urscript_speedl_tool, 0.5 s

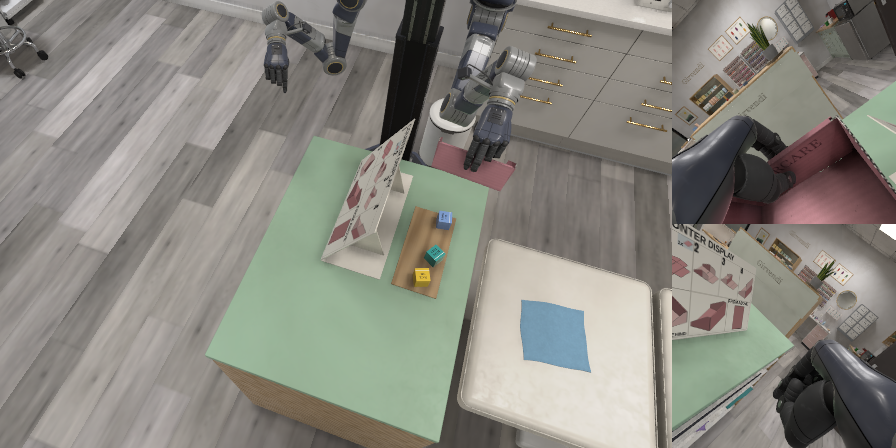R -156 993 1118, 3 91 -42, 6 -42 -90, 0, tips 21 44 81, 18 48 125, 6 43 74, -10 41 66, -23 39 60. L 332 791 645, -14 93 -34, 35 36 86, 1, tips 14 -39 124, 23 -55 125, 6 -55 125, -10 -43 55, -22 -42 51. Base. Camera 1209, 1 86 52, 100 -2 0

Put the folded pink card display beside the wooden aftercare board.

speedl(in_tool([0.000, -0.001, 0.000, 0.00, 0.00, 0.00]), a=5) # right
rq_move(255) # right
set_thumb([0.000, 0.000, 0.000]) # right
set_index([0.000, 0.000, 0.000]) # right
set_middle([0.000, 0.000, 0.000]) # right
set_ring([0.000, 0.000, 0.000]) # right
set_little([0.000, 0.000, 0.000]) # right
speedl(in_tool([0.010, 0.174, 0.126, -0.06, -0.01, 0.01]), a=5) # left
rq_move(254) # left
set_thumb([0.000, 0.000, 0.000]) # left
set_index([0.000, 0.000, 0.000]) # left
set_middle([0.000, 0.000, 0.000]) # left
set_ring([0.000, 0.000, 0.000]) # left
set_little([0.000, 0.000, 0.000]) # left
set_base([0.000, 0.000, 0.000])
